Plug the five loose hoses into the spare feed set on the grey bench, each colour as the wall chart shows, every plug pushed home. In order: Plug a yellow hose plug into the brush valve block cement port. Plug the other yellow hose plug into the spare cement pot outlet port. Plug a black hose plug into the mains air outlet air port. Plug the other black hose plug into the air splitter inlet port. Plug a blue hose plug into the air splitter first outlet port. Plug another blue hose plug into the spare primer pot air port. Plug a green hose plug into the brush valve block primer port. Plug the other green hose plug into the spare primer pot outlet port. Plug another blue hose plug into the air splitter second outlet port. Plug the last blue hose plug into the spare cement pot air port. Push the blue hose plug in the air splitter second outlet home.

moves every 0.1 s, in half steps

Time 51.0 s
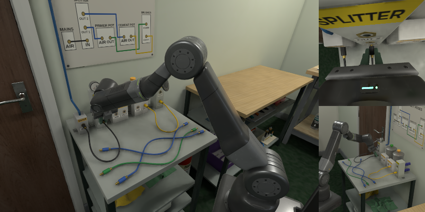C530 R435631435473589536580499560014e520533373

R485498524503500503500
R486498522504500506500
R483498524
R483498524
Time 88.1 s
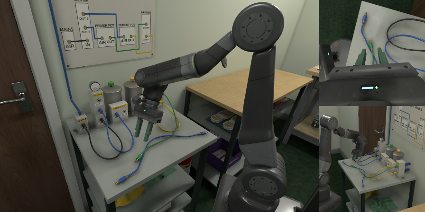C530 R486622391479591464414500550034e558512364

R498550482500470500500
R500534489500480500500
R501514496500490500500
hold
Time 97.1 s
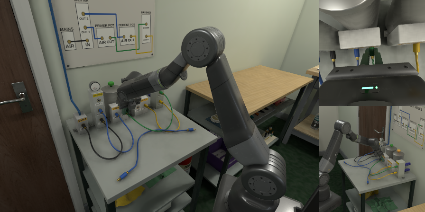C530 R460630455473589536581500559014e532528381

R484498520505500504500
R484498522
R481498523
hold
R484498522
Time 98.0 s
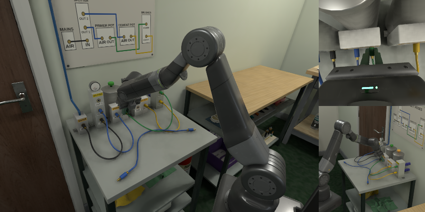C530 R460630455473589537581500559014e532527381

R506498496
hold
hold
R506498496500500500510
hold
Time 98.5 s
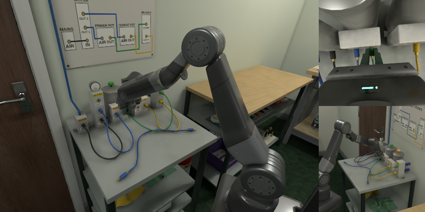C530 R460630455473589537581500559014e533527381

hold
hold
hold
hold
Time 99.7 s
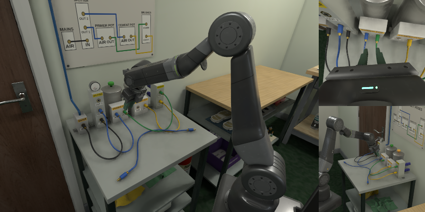C530 R466613440464589528561500579024e548517370

R515478429499462497500
R512486426501464498500
R510492425500464500500
R510496425498462499500
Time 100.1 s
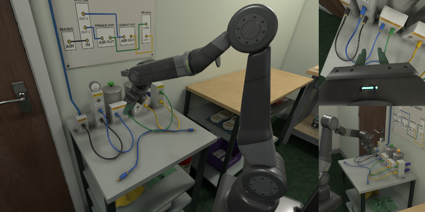C530 R468610425459589517537499593035e556513364

R510498425498462499500
R509502422499462497500
R508502424500464500500
R508504424500464500500
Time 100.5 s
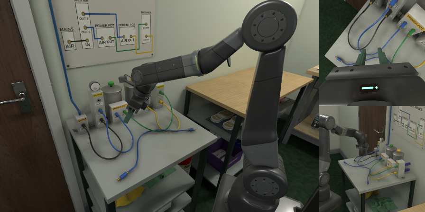C530 R470610408456590505510499599035e561511360

R510502425500462500500
R508502424499462497500
R508502426499462497500
R508504424498462499500
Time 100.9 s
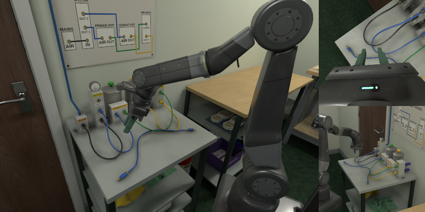C530 R471611394457590495486499599035e565510356

R510506425500464500500
R509508427500464500500
R509518429500462500500
R507528432500462500500
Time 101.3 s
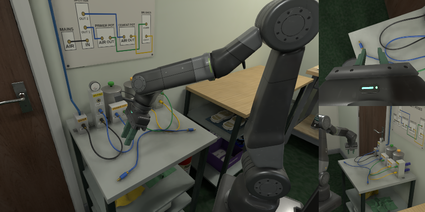C530 R473614377461590482456499590035e566509354

R507540441501462498500
R507552451499462497500
R506556466498466499500
R506548479500472500500
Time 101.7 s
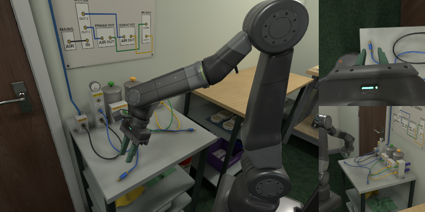C530 R474624366468591472434500575035e559511354

R504532489500480500500
R501514496500490500500
hold
R502498501
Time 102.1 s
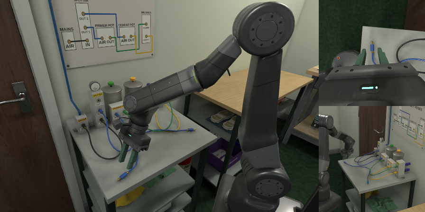C530 R474628364471591469427500568035e555512355

hold
R501508498
R498526495503502499500
R496542494503502497500
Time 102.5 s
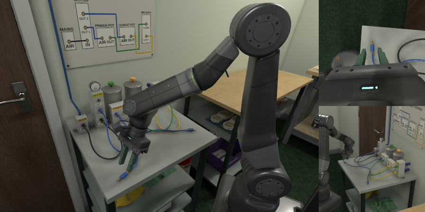C530 R474632364471591471427499569035e553513355

R496546494504504495500
R498544495504504495500
R499540496503502497500
R501528498503502497500
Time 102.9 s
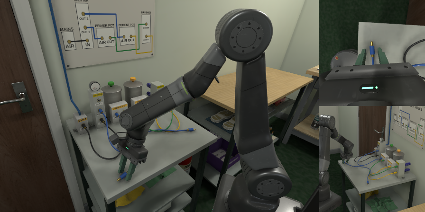C530 R473641363474593473429500570035e545516355

R500512500
hold
hold
R502504501500500500465
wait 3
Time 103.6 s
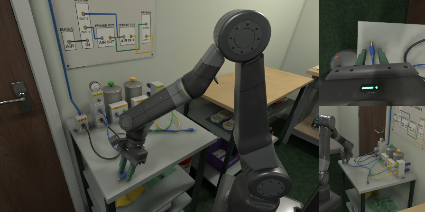C530 R473642363474593474429500571034e544516355

hold
hold
hold
hold
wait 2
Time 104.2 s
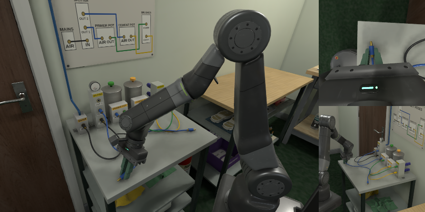C530 R473642363474593474429500571013e544516355

R499480502500504500500
R497454508499512502500
R496432511499524502500
R496426511499532502500
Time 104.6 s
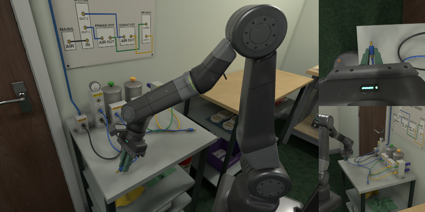C530 R472634365471593476436500577013e551514354

R493424512499536504500
R495426515499538504500
R493428521497538501500
R489432526499538502500
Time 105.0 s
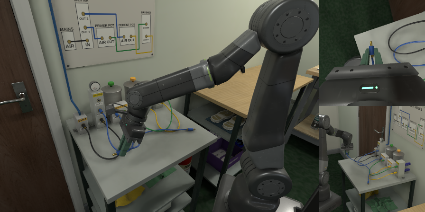C530 R470616369464592485463500593013e563510352

R483436536499540504500
R481442542499540504500
R475452551499538502500
R473462556501538503500
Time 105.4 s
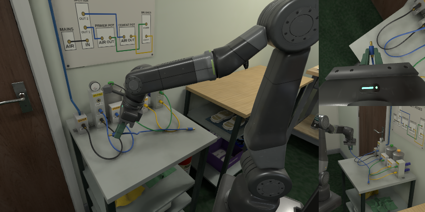C530 R466606377459591495487500599013e568509352

R471472562501538503500
R470478566501538504500
R469486568501538504500
R471490568501538503500
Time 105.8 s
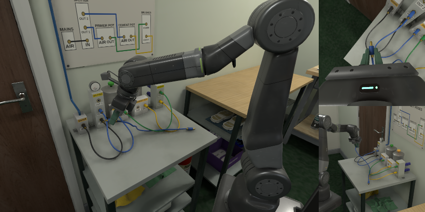C530 R459601392458590508519500598013e563510354

R469494568501538503500
R469494568501540503500
R469496568501540503500
R470500566501538503500
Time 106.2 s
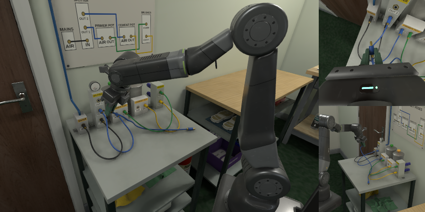C530 R452600407461590520546500589013e554513357

R467504567503538503500
R468506565503538503500
R467510562503538503500
R468516561503538503500
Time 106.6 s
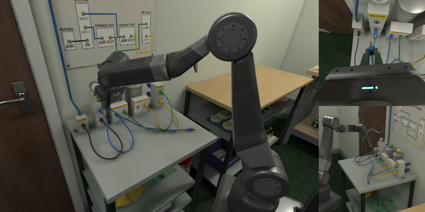C530 R445602421467589532569500572013e543517362

R472520549501532503500
R479518535501526503500
R492508516502516501500
hold
